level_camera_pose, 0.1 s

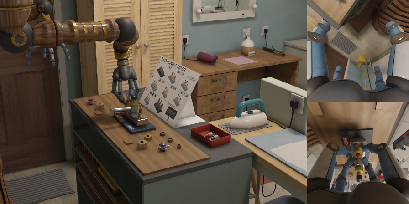R -141 772 2115, 10 98 -19, 92 -16 -35, 41, tips 0 -30 178, 30 0 178, 0 31 179, -31 0 179. L -577 601 2294, 0 100 0, 43 0 -90, 195, tips 0 110 179, 110 0 179, 0 -110 179, -110 0 179. Base. Camera 884, 0 35 94, 100 1 0
R465693779510598481592484465041t500500500i500500500m500500500r500500500 L356650823500600500543500410195t500500500i500500500m500500500r500500500 B500500500

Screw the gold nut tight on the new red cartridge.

R465693779510598480599490504042i501500500
